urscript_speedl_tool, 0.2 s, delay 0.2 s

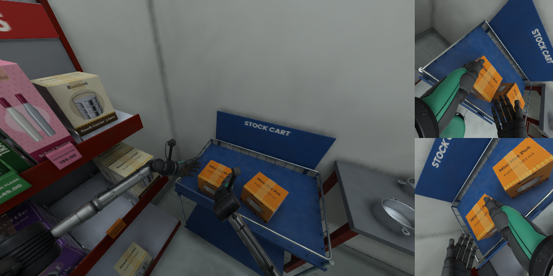R 31 511 383, -56 32 77, 75 58 30, 30, tips 55 104 74, 26 144 97, 4 154 102, -17 142 101, -39 120 88. L -16 512 409, 93 32 -16, 6 -59 -81, 29, tips 56 -104 75, 26 -143 97, 4 -153 102, -18 -145 97, -40 -123 85. Base. Head 0 36. Camera 1427, 0 61 79, 100 0 0

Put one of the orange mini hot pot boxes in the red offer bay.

speedl(in_tool([-0.024, 0.086, 0.057, -0.01, -0.03, 0.02]), a=5) # right
rq_move(177) # right
set_thumb([0.000, 0.000, 0.000]) # right
set_index([0.000, 0.000, 0.000]) # right
set_middle([0.000, 0.000, 0.000]) # right
set_ring([0.000, 0.000, 0.000]) # right
set_little([0.000, 0.000, 0.000]) # right
speedl(in_tool([-0.019, -0.087, 0.051, 0.00, 0.00, 0.00]), a=5) # left
rq_move(178) # left
set_thumb([0.000, 0.000, 0.000]) # left
set_index([0.000, 0.000, 0.000]) # left
set_middle([0.000, 0.000, 0.000]) # left
set_ring([0.000, 0.000, 0.000]) # left
set_little([0.000, 0.000, 0.000]) # left
set_base([0.000, 0.000, 0.00])
set_head([0.00, 0.00])
